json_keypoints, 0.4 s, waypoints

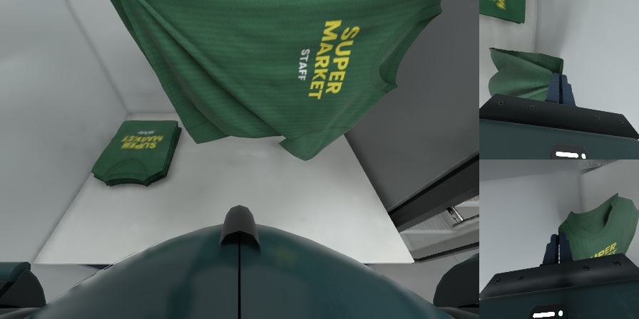R 574 -385 1375, 78 1 -62, -62 0 -78, 4. L 573 236 1377, 79 0 -61, 61 0 79, 3. Base. Head 0 50. Camera 106 0 1415, 64 0 -77, 0 -100 0
{"right": {"points": [480.0, -386.4, 1449.8, 581.3, -385.5, 1384.4, 566.1, -385.5, 1365.4]}, "left": {"points": [478.3, 236.7, 1451.1, 580.1, 236.2, 1386.6, 565.9, 236.2, 1368.3]}, "base": [0.0, 0.0, 0.000], "head": [-0.001, 0.873]}

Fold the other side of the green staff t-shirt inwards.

{"right": {"points": [517.4, -387.2, 1454.5, 624.6, -387.0, 1399.0, 609.9, -386.9, 1376.9]}, "left": {"points": [515.6, 236.7, 1456.7, 621.7, 237.0, 1399.7, 610.8, 236.9, 1382.9]}, "base": [0.0, -0.1, 0.000]}
